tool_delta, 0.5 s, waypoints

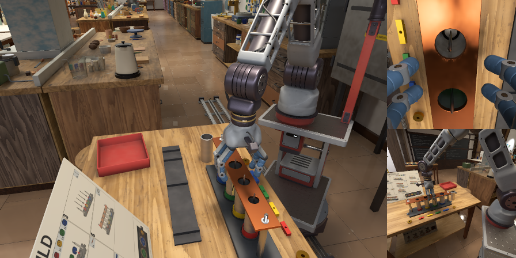R 116 438 556, 0 100 0, -99 0 -17, 72, tips 18 -43 147, 18 44 147, -18 44 147, -18 -44 146. Base. Camera 572, -1 48 88, 100 2 0

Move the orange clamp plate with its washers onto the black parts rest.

R500501502500500500475t500513500i500486500m500486500r500514500 B500500500
